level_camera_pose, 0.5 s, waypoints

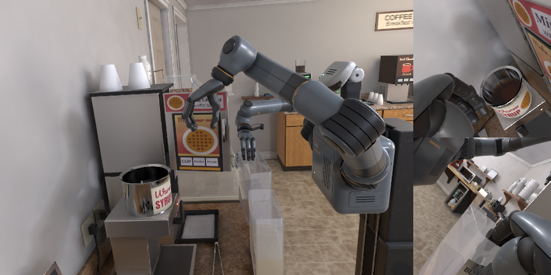R 166 440 1211, -2 91 -41, -5 -41 -91, 1, tips 15 39 123, 24 55 123, 6 58 124, -14 62 122. L -21 191 830, 0 100 0, 100 0 -5, 36, tips 17 -20 124, 26 -73 125, 6 -73 125, -15 -74 121. Camera 712, -2 27 96, 100 6 0
R541610553498591459495459409001t500500500i500500500m500500500r500500500 L495548458500600500600500495036t500500500i500500500m500500500r500500500

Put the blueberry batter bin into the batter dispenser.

R542608552498589455496455411000t508534483i499484494m500493496r501493497 L495548457500600500600500495036
